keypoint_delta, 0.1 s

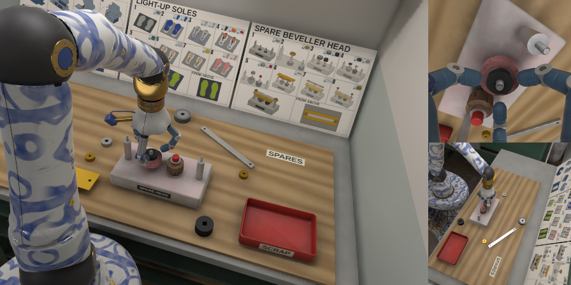R -84 617 613, 0 100 0, 25 0 97, 46, tips 0 -31 133, 27 15 133, -27 16 133. Base. Camera 721, 9 67 73, 99 -13 0

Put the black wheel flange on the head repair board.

R500511500501501505499500496t500500500i500500500m500500500 B500500500
